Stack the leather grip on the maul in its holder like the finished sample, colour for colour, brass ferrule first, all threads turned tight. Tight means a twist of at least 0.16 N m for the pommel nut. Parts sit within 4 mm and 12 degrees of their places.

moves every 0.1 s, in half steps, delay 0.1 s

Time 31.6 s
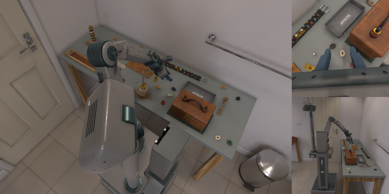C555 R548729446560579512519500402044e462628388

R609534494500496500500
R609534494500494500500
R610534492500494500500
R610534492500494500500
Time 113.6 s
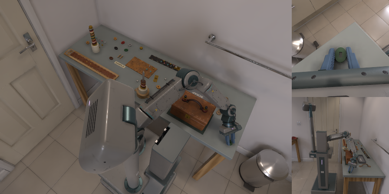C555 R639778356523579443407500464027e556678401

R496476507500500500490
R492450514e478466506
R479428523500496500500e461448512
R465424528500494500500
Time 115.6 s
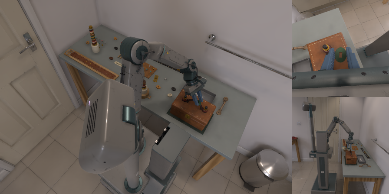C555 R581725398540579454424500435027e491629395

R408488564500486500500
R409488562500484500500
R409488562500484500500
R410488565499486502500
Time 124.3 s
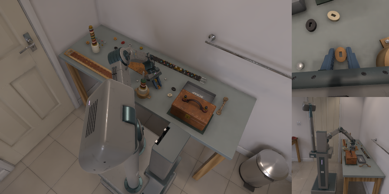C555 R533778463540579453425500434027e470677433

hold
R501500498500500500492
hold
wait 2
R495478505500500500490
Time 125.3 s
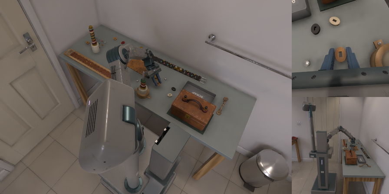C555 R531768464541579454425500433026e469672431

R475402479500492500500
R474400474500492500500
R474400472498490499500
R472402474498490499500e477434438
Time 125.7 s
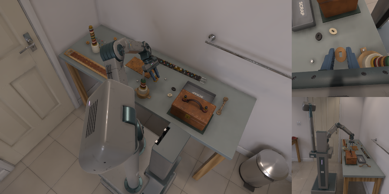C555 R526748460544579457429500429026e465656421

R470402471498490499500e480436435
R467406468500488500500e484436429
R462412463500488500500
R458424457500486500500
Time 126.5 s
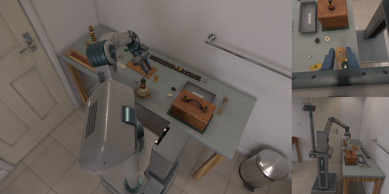C555 R511716446551579466443501418026e459631391

hold
hold
hold
R488502507
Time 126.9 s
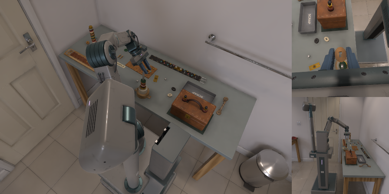C555 R510715445552578466444500417026e460630389

R477506517
R472508519500502500500
R477506515
R485504508
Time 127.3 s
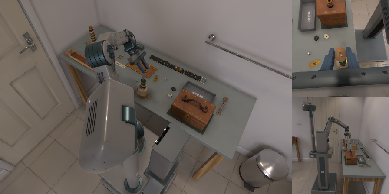C555 R506716448551578465444500417026e458631391

R492504506
R495506503
R500510500
R500512500
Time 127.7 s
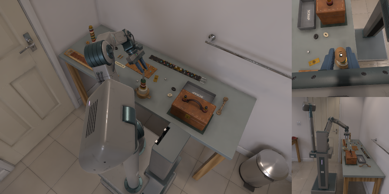C555 R504717449551579465443500417026e457632392

R500512500
hold
hold
hold
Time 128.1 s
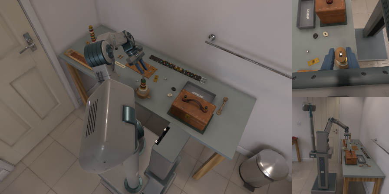C555 R504719449551579465444500417026e456633393

R500510500
R500524500
R500544500
R502558501
R502570501
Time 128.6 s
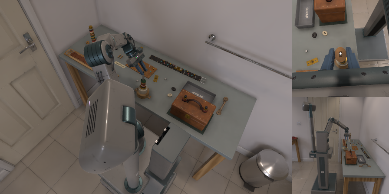C555 R504724449551579465444500417026e456635395

R500572500
R500558500
R500536500
R500516500
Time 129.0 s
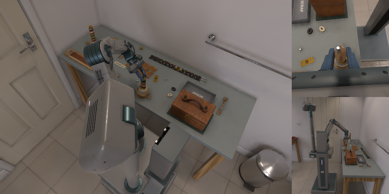C555 R504738449551578465443500418026e453640401

R500506500502500501516
hold
hold
hold
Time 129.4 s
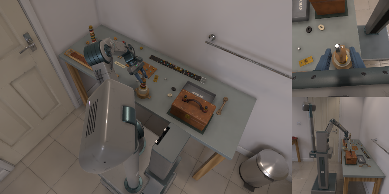C555 R504740449551579465443500418042e453641402

R498496501
R490486506
R483474510
R477464515
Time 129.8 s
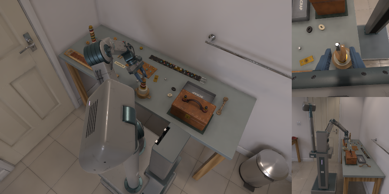C555 R503738450551579466443501418042e453641401

R474458518500500500508
R474462518e491498494
R480470513
R488484507
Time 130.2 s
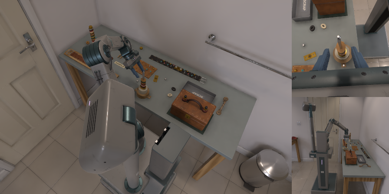C555 R498730454551579466443500418050e452639399

hold
hold
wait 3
B502500500
B509500497
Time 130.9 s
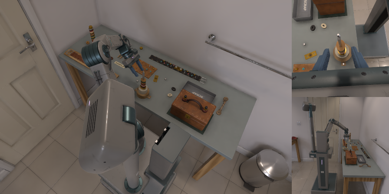C555 R497729454551579466443500418050e452639399

B520500493
B531500488
B541499485
B549499482
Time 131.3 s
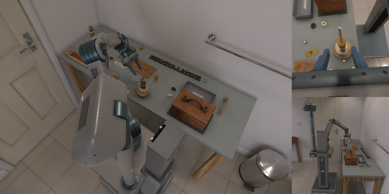C555 R494729458550579465442501418050e447639404

B556499479
R499500502 B563499478
B568498476
B571498474
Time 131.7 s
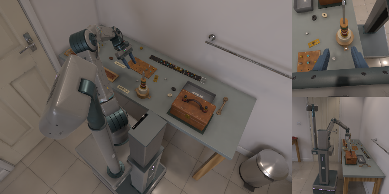C555 R483729472548579462438501422050e433639420

B572498474
B572498476
B570498476
B567499477
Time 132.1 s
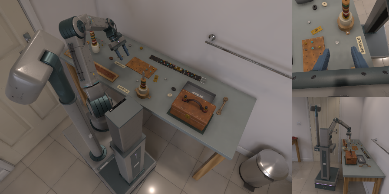C555 R470729491545579458432501427050e417639443

B562499478
B555499480
B547499482
B538499487
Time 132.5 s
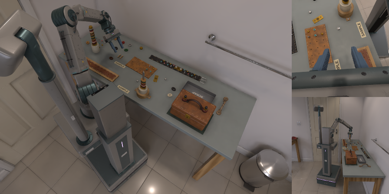C555 R459729509543579456427501431050e403639464

B528500491
B518500494
hold
hold
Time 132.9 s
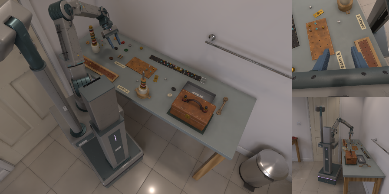C555 R455729518541579454425500433050e397639475

hold
hold
hold
R504514518502492501493
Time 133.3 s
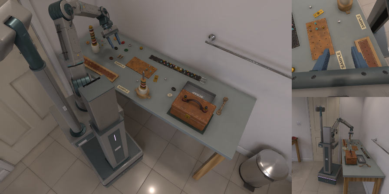C555 R455729518541579454425500434050e397639475

R507530537501484502500
R511548559503476505500
R512558570503470505500
R515562576505466505500
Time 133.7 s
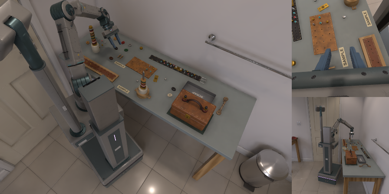C555 R456734524544580459432500427043e398643479

R513564580505464505500
R513564580505464505500
R513564580502464507500
R513564580502464507500
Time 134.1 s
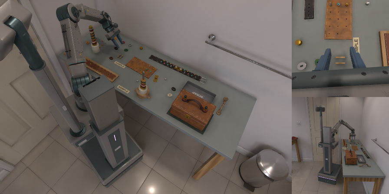C555 R459747540549583473451500413043e400652488

R513566580502466507500
R511560573502468507500
R507552564503470505500
R506538547503478505500
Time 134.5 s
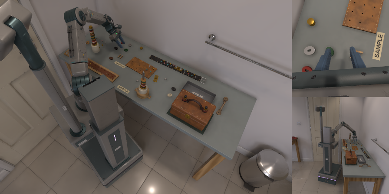C555 R462760556550585485473499404043e405662496

R504526532501486502500
hold
R501504504
hold
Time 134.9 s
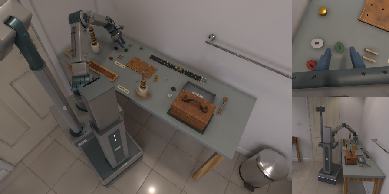C555 R463766564550586492484500401043e408667499

hold
R508520500
R518540501500498500500
R523550500
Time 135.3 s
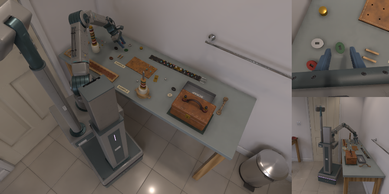C555 R464767564550586492484500401043e408668500

R521544499
R515536498
R511526499
R504514499
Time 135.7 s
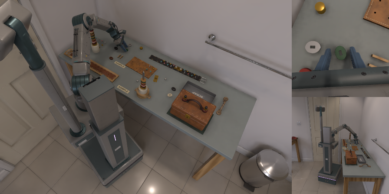C555 R468777563550586492485500401043e410674502

hold
R500502500500500500478
hold
hold
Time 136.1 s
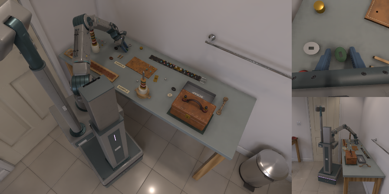C555 R468778563550586493485500401032e411675503

hold
hold
R499502498499500502492
hold
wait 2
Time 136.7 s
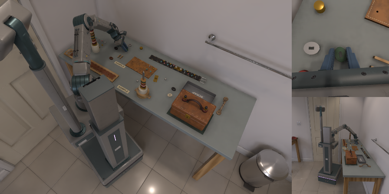C555 R468778563549587493485500401027e411674503

R494478500500500500490
R488454497500502500500e485470486
R496434476500504500500
R510434447500508500500
R525440422500512500500
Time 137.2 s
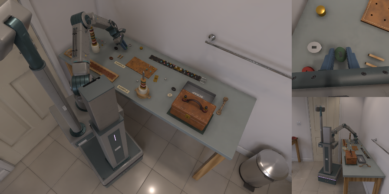C555 R467770562549587492484500401027e409669500

R533446409500514500500
R536450404498514499500
R537450402498514501500
R537450402499514502500
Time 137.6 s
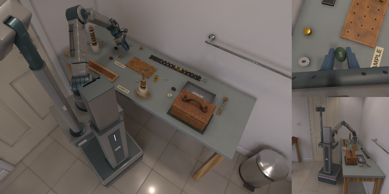C555 R473759544549587488476501403027e409654491

R537450402500514500500
R536450404498514499500
R534452404498516499500
R534452404500516500500e509452444
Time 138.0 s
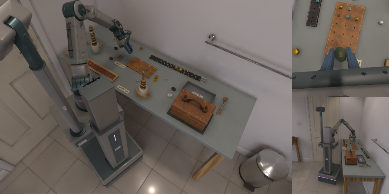C555 R480749525547587484467500406027e412641480

R537450402500514500500e507454442
R534450404498514499500
R534450404498514499500
R534452404500514500500
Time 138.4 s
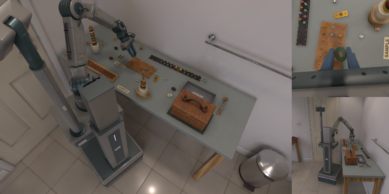C555 R488738505545587479457500410027e414631468

R534450404500514500500
R536450404499514502500
R536452404498514501500
R536452404498514499500
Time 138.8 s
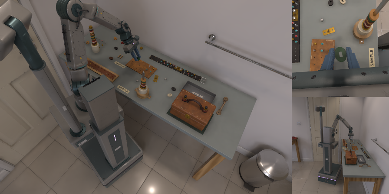C555 R495728485543587475449500414027e418623453

R534452404498514499500
R534452404500514500500
R536458404500514500500
R536474404500514500500
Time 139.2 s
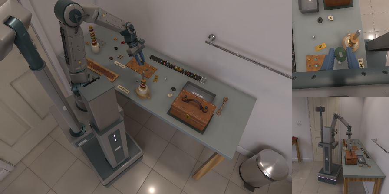C555 R502718465540587471441500420027e422617437

R533492409498514499500
R525502430498510499500
R516504455498506499500
R508504477500504500500
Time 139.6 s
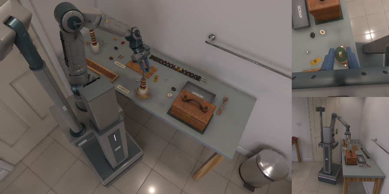C555 R509715447537587467434500425027e425615427

R502502492
hold
hold
R490502508
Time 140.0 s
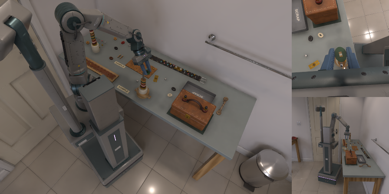C555 R510716444536587466432500426027e425615426

R479504515500502500500
R474504518
R474504518500502500500
R477504515500502500500
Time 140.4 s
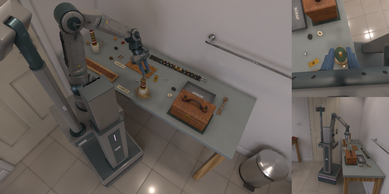C555 R506716446536587466432500427027e425615426

R482502512
R488502507500502500500
R493502504
R497506503
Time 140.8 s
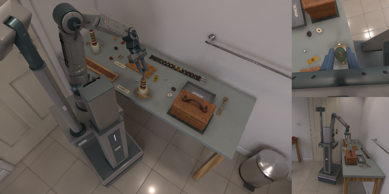C555 R503717449536587466431500428027e425615425

R499510502
R500512500
R500510500
R500512500
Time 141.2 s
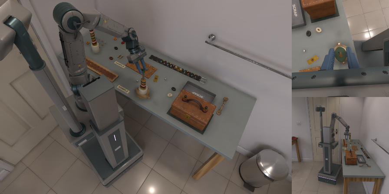C555 R502718449536587465430500428027e424615426

hold
hold
hold
R500502500
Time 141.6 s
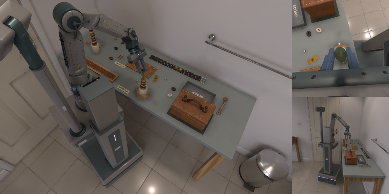C555 R502718449537586465430500428027e424615427

R501496502
R501494504
R501496504
R501502504
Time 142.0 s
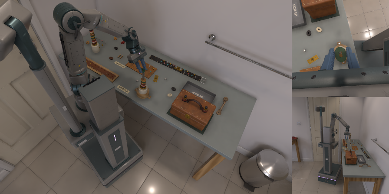C555 R502717450536587465431500428027e424615426

R501508502
R500510500
R499510498
hold
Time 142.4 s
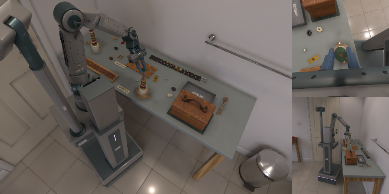C555 R503718450536587465430500428027e424616428

hold
hold
R500502500
R500494500
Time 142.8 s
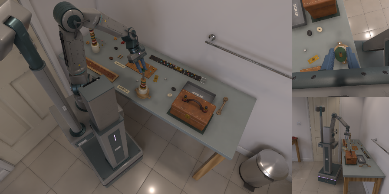C555 R502718450537586465431500428027e424616428

R502494501
R501496502
R501502502
R499506502
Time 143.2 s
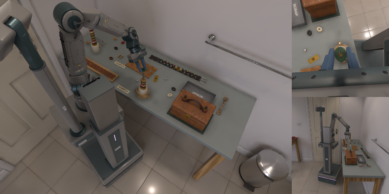C555 R503717450536587466430500428027e424616428

R501510498
R500510500
hold
hold
